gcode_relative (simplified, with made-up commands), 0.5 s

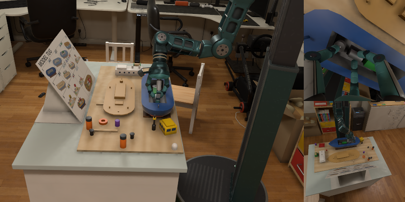R 369 174 72, -1 6 -100, 31 -95 -6, 42, tips 0 -52 153, 16 9 153, -15 9 153. Base. Camera 105 1292 716, 21 -84 -51, -96 -28 6

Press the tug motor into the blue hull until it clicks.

G91 G1 X-0.2 Y0.3 Z15.2 A0.0 B0.0 C0.0 S39.9
M100 (index) 1.2 0.1 -0.1
